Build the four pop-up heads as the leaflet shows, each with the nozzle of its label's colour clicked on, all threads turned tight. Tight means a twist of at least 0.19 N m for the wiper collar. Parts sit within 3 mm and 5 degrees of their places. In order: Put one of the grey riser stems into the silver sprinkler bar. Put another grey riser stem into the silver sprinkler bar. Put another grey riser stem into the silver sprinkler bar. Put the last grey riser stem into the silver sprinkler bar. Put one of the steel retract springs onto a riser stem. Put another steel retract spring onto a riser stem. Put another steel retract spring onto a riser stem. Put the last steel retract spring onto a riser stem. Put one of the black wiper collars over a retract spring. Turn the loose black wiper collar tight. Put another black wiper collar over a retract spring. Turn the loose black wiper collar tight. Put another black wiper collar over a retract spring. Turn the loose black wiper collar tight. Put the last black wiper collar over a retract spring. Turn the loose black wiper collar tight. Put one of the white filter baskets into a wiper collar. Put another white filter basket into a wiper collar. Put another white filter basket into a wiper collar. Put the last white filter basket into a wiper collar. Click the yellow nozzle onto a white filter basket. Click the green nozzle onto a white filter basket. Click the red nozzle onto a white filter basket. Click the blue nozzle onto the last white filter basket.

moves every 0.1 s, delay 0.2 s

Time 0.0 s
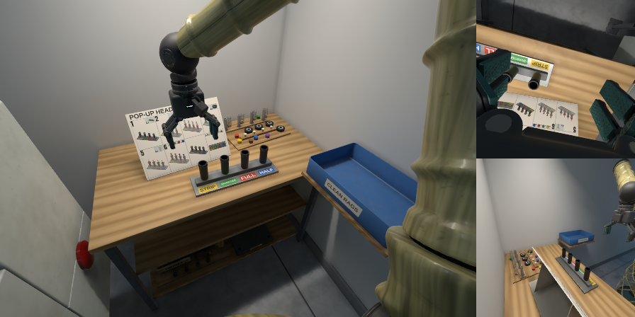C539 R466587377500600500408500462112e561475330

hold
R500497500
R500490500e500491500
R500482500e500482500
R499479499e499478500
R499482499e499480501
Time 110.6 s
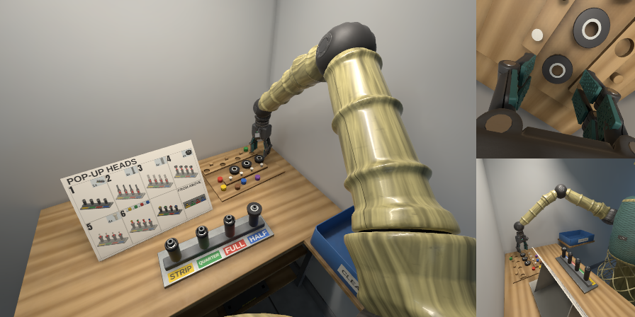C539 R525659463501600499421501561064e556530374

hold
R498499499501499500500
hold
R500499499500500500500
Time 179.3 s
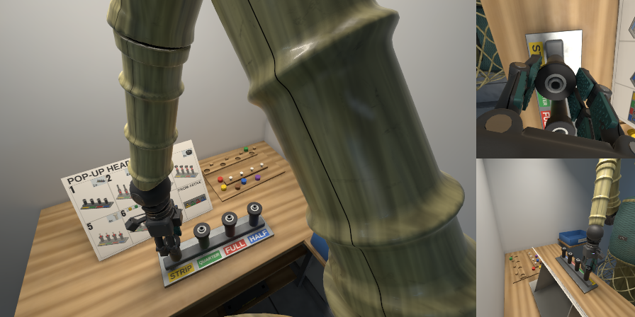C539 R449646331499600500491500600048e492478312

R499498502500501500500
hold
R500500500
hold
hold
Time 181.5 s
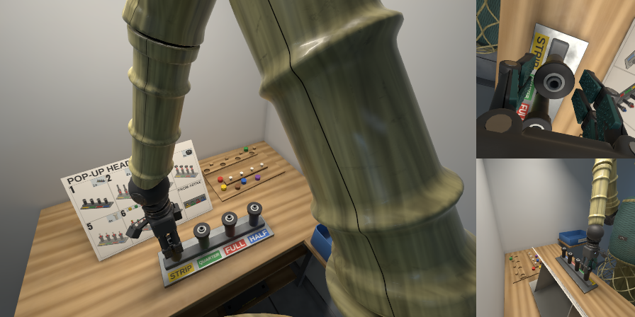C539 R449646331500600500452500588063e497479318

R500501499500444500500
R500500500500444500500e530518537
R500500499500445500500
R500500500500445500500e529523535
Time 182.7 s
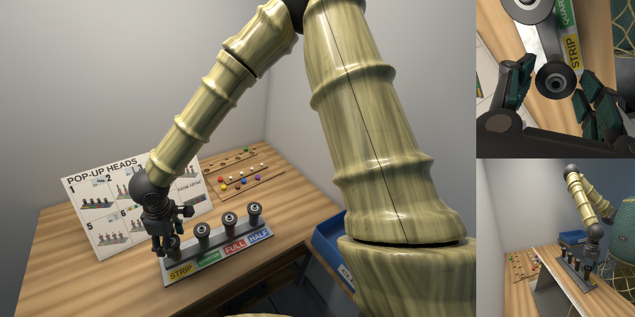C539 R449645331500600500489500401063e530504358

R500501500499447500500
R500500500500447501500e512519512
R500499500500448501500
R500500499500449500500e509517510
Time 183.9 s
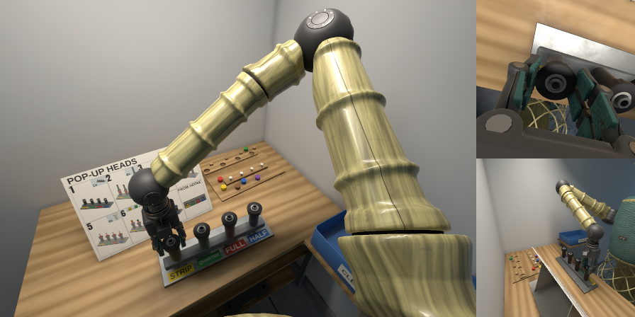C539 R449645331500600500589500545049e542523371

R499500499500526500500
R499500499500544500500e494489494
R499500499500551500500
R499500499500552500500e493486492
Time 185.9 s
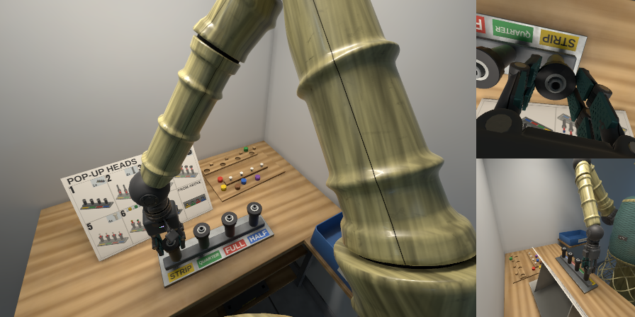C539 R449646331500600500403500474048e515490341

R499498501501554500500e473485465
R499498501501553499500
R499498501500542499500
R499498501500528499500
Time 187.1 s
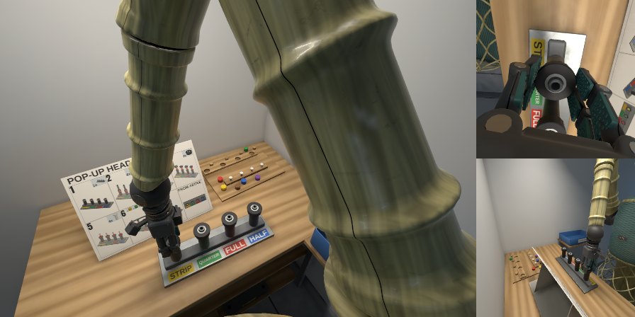C539 R449647331500600500474500597048e493479314

R499498501500514500500
R499498501500509500500
R500500500500497500500
hold
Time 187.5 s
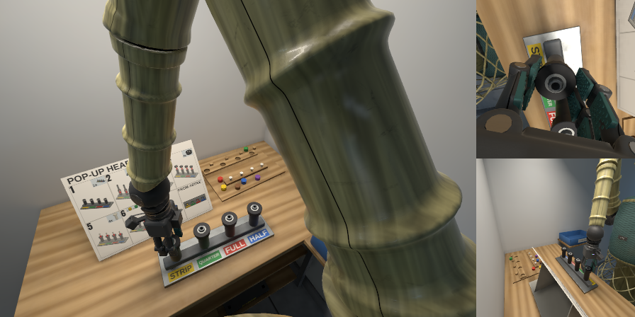C539 R449647331500600500503500600048e491478311

hold
hold
hold
R500500500500503500500
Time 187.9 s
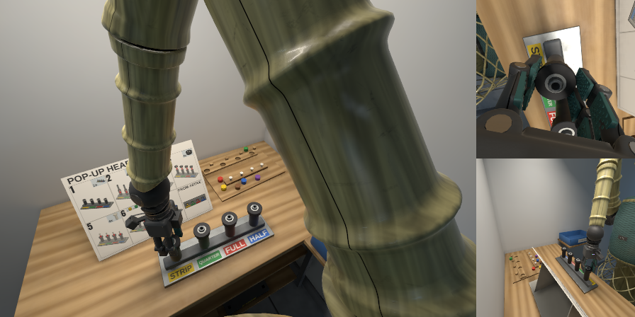C539 R449647331500600500502500600048e491478311

R500500500500506500515
R500500500500506500500
hold
hold
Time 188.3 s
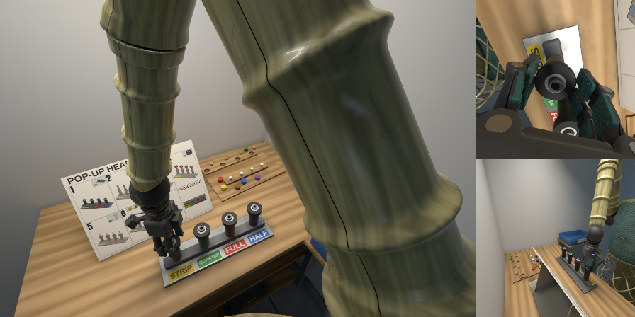C539 R449647331500600500507500600062e490478310

R500498500
R500488500
R501476502500497500500
R507466515500490500500e540483505
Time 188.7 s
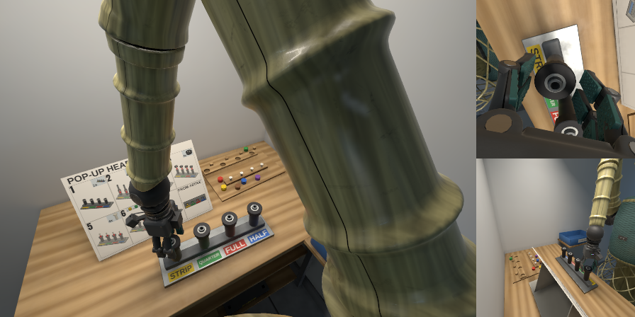C539 R449646331500600500509500600064e490478310

R514465531500482500470
R522480549500475500500
R526497560500471500500
R527505563500468500500e552521556
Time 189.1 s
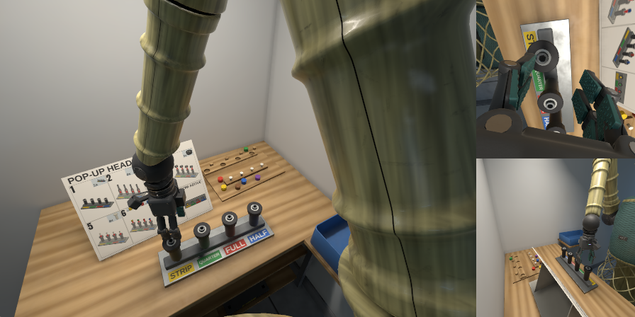C539 R453632340500600500489500599058e505472312

R528506564500465500500e556526556
R529507564500463500500e555530551
R528507563501462499500e555534546
R527507563501462499500
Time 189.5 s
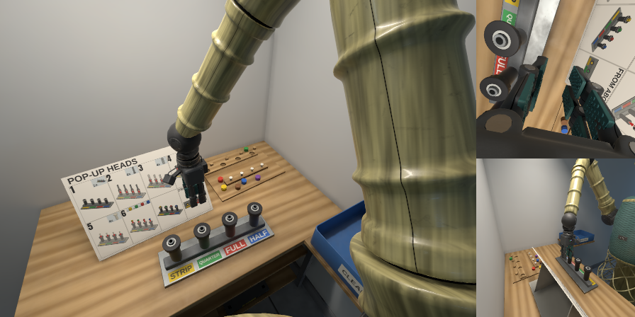C539 R464634367499600499443500582034e529480334

R527507564501462500500
R528507564501463500500
R528508562501464500500e542542528
R526516560501466500500e534545528
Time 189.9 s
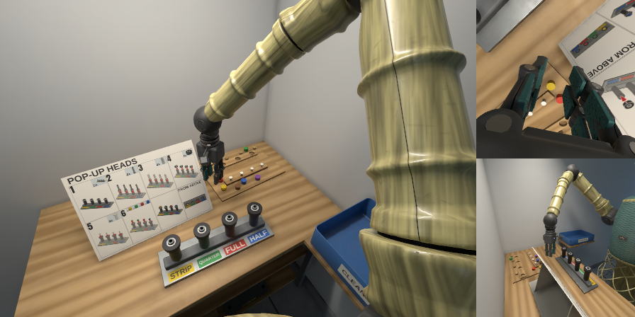C539 R475636392500600499411500545034e553496353

R523527555501468500500e523546527
R517541541501473499500e510545525
R510550525501478500500
R504543511501486500500
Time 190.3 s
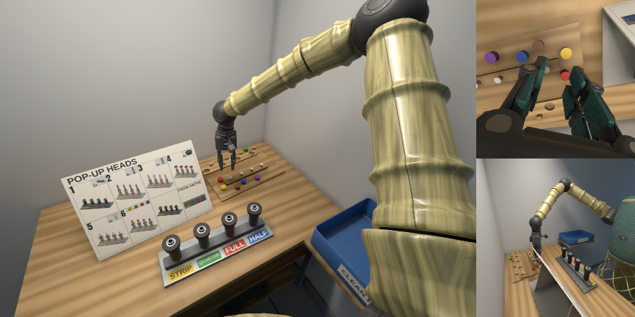C539 R487645420500600499400500491034e568515365

R500528503501493500500
R498513499501497500500
hold
R499500499
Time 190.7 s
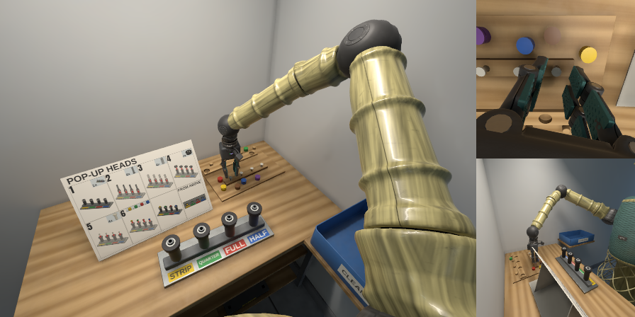C539 R489660424500600499404500473034e567528372

hold
R500501499
R500505499
R499510499
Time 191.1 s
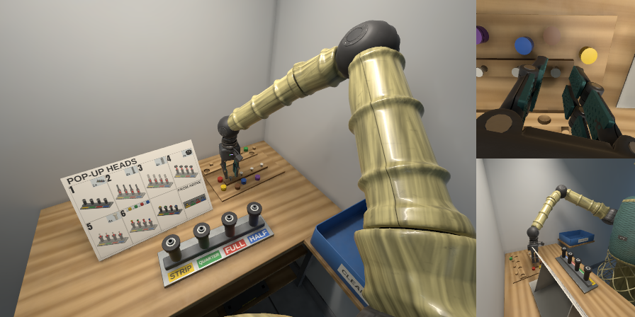C539 R489661424500600500404500472034e567528372

R499513500
R500512500e499509504
R500508500
R500504500500500500466
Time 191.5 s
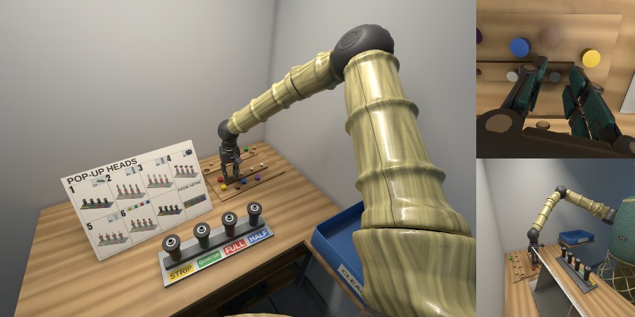C539 R489665424500600500404500472034e565530373

hold
hold
hold
R500498499
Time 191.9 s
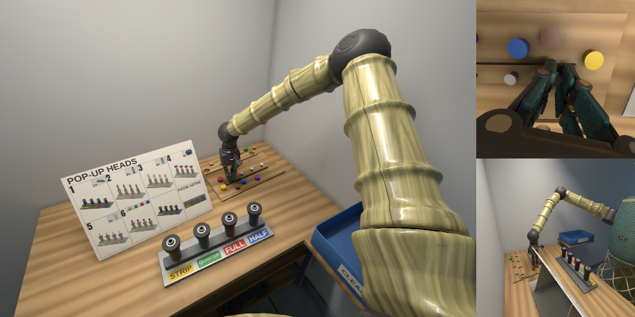C539 R489667424500600500404500473011e565532374

R500489499
R499476499
R497459496500498500500e511479489
R494448489500497500500e514474485
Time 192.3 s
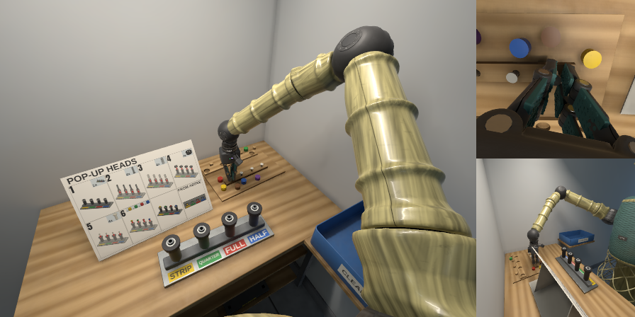C539 R489665424500600500404500473010e565530373

R488448477500496500500e509469483
R481454464499494500500e502468482
R474467453499493499500e495471484
R471480446499493499500e488476487
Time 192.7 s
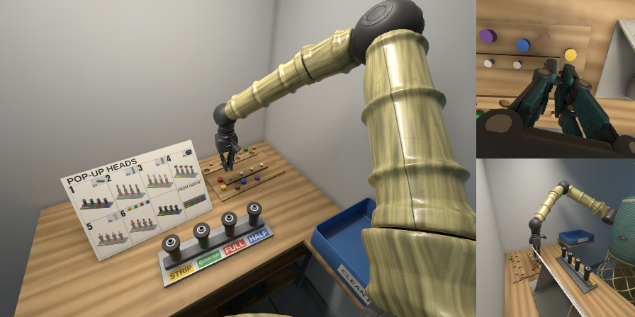C539 R485643417499600501405500468010e570519367

R470489442499493500500e483479489
R469492442499493501500e481481490
R469493441499492500500e478483491
R469492441500492500500e476484491
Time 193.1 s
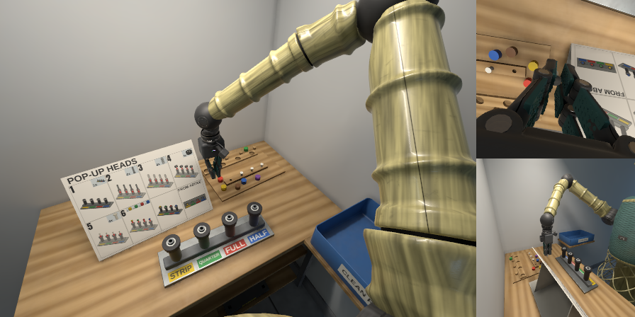C539 R474635394500600500409500458010e565507361

R469493441500493500500e474484491
R469492442499493500500
R469493442499493501500
R470493442499493501500e469487488
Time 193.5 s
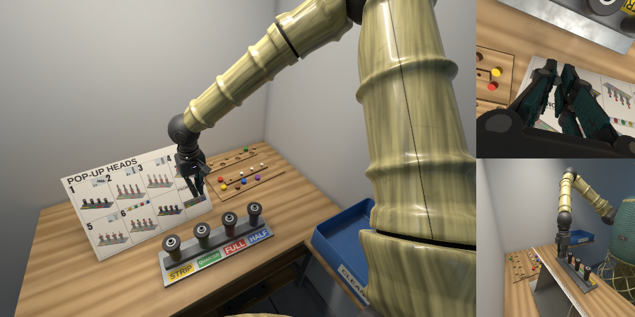C539 R461632369500600501415501448010e555500356

R472493447499494500500e471490489
R476495453499495500500e472491490
R480500462e474494492
R485505472499498501500
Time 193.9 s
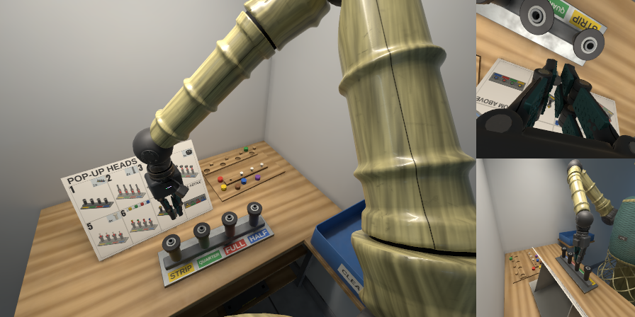C539 R449629345500600501420501440010e541493350

R491510484499498500500
R496511493
R499507498
hold
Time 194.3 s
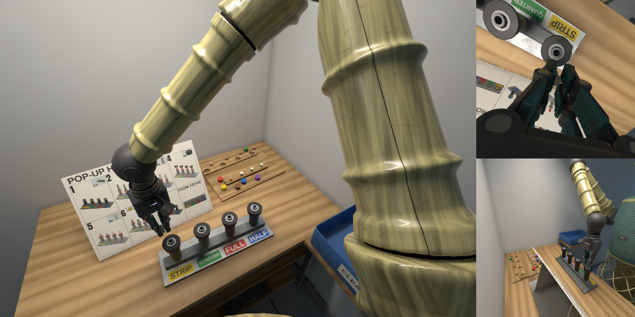C539 R443631335501600500422501437010e530491347

hold
hold
R505500497
R510500493
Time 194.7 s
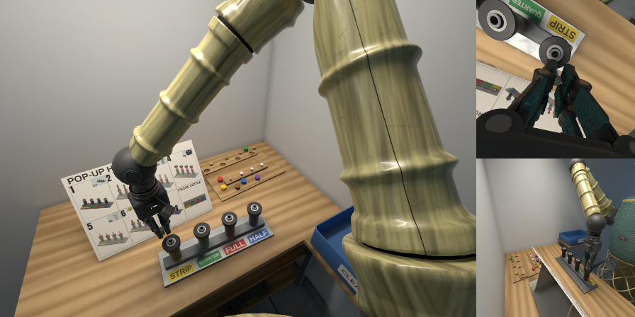C539 R443632335500600500422500437010e529492348

R512501492
R510501493
R506502495
R503503498
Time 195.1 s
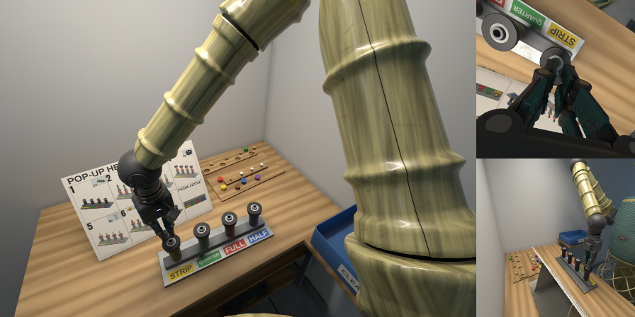C539 R447633332500600500422500437010e530490346

R502505499e500504503
R500507499
R500512500
R500515500
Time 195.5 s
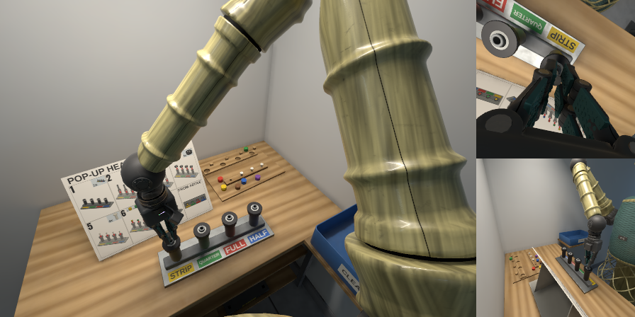C539 R449634331500600500422500437010e530490346

R500511499
R500506500
R500502500
hold
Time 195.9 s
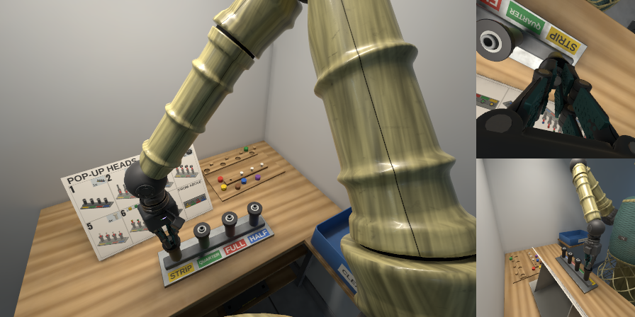C539 R449639331500600500422500437010e527492347

hold
R500500499500500500516
hold
hold
hold
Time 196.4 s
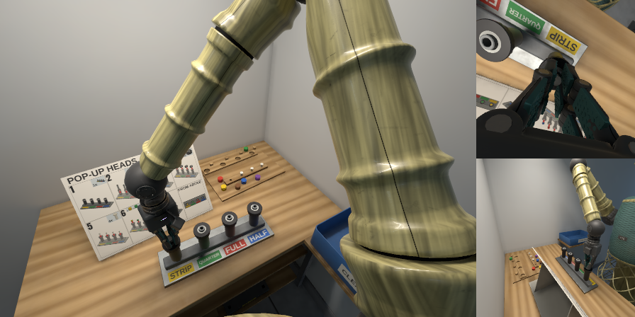C539 R449640331500600500422500437010e526492347

R500494500
R500483500e515495499
R504473507500501500500e528493500
R511468520500502500500e540494501
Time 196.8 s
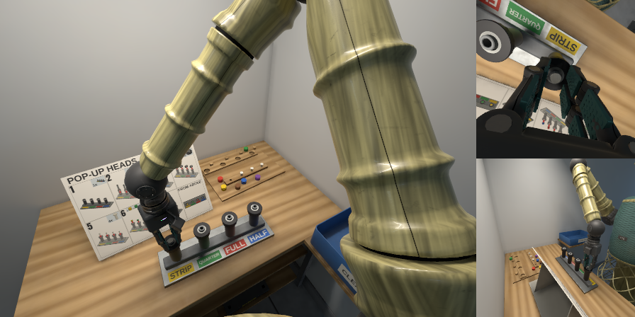C539 R449639331500600500422500437026e527491346

R518477535500504500508e544500505
R525497548500505500500e539509511
R528512555500505500500e533516516
R529517556500506500500e530518516
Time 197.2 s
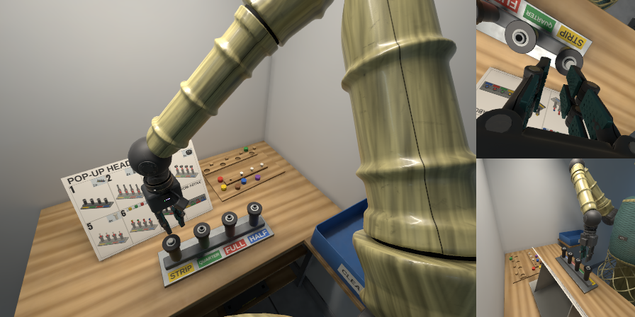C539 R453628339500600500420500440028e542490347

R529517556500507500500e528519515
R530517555501507499500e526519514
R530517556501507499500e524519513
R530517557501507500500e522520512
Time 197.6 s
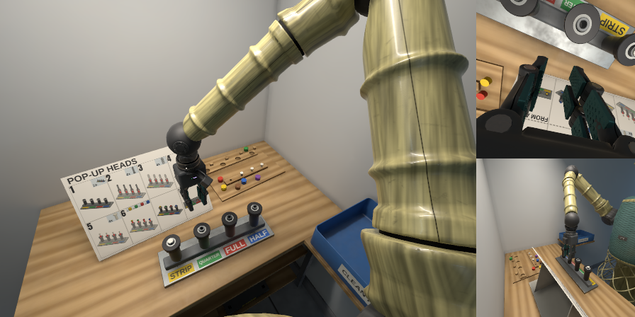C539 R465633363499600499415499447034e556498354

R530517556501507500500e521520511
R530517556501507499500e518521511
R529517556501507499500e516522512
R529517556501507500500e515523511
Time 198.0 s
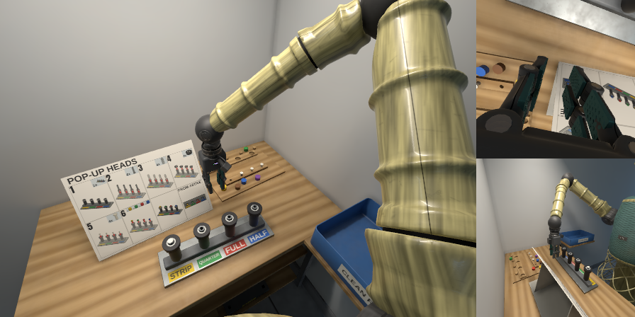C539 R478640387499600499410499457034e567507360

R529517556501506500500e513523511
R530516556501506499500e511525511
R528518553501505499500e507525512
R524522547501504500500e504526512
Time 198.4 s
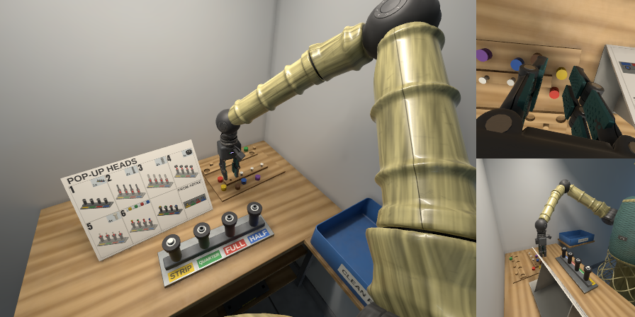C539 R491648412499600499406499466034e574517365

R517523533502503500500e499522511
R508522516e496515508
R501515504e495508505
R498507500
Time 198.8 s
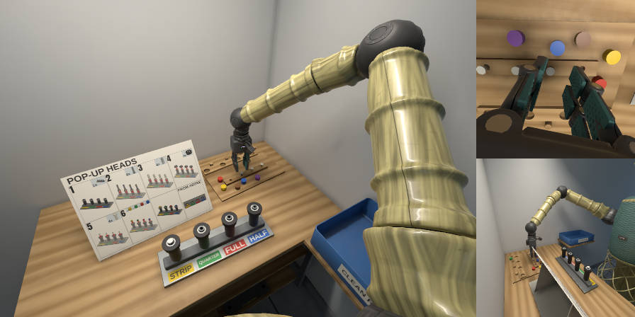C539 R501655430500600499404499471034e577529370

hold
R500500499500501500500
hold
R499499500
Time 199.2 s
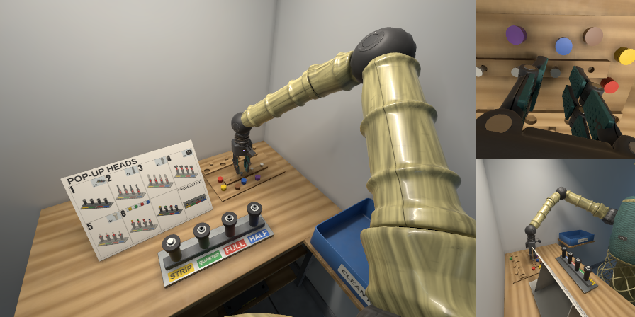C539 R502661432500600500404500472034e576531371

R499502500
R499507500
R500511500
R500513500
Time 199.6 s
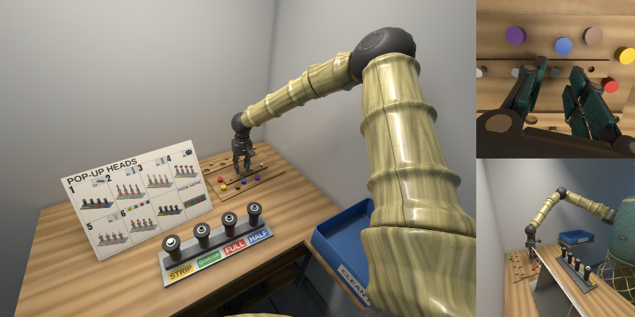C539 R502661432500600500404500473034e575531371

R500510499
R499505499
R499502499500500500466
hold
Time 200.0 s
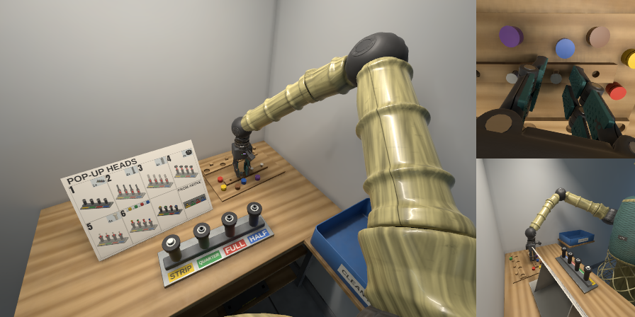C539 R502666432500600500404500473034e574533373

hold
hold
hold
hold
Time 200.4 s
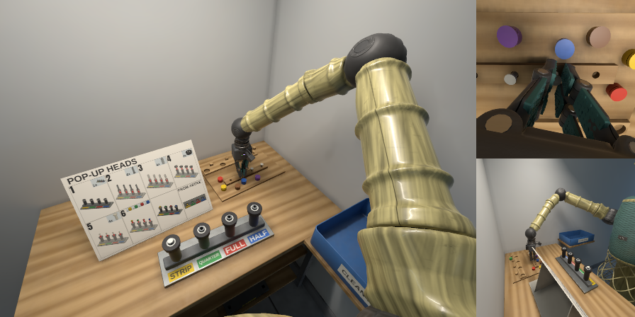C539 R502667432500600500404500473010e573534373

R500493500
R500482500e506492495
R497468494500499500500e509484491
R493456485500497500500e510474486
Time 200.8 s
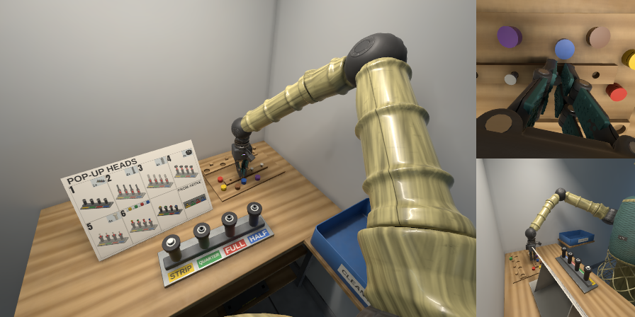C539 R502666432500600500404500473010e574533372

R486456470500495499500e507469484
R479468454500494499500
R475479444500493500500
R473483440499492500500e494475487
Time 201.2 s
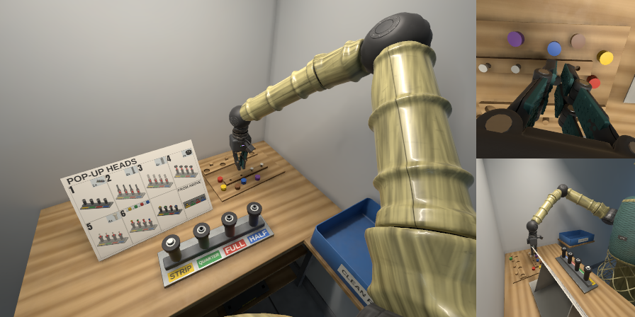C539 R499650426500600500405500469010e578523367

R473484439499491500500e492478488
R474484439499491500500e489478488
R473484440499492500500e486478488
R473484440499492500500e484479488
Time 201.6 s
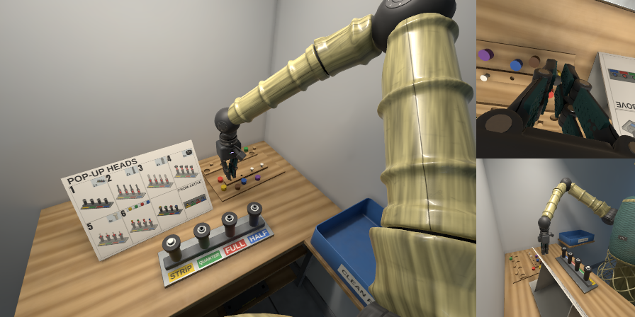C539 R488642401500600501409501458010e575511361

R473485439499491500500e482480488
R473485439498492500500
R474485443498493500500
R476486448499494501500e479483489
